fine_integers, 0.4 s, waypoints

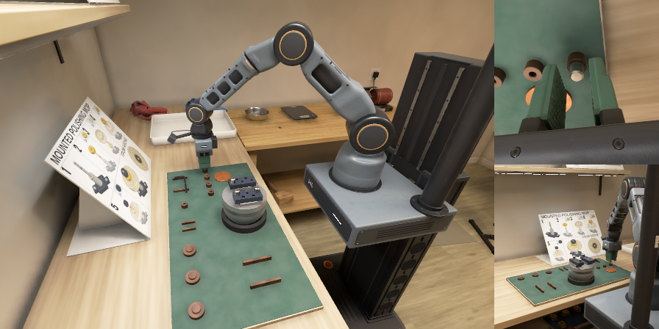R 514 -212 53, 0 1 -100, 2 -100 -1, 25. Base. Camera 552 580 526, -20 -83 -52, -97 22 2
51442,-21177,5304,-31328,-307,57,2470,0,0,0

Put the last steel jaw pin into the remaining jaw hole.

51377,-21183,3821,-31329,-307,49,2470,12,2,-4
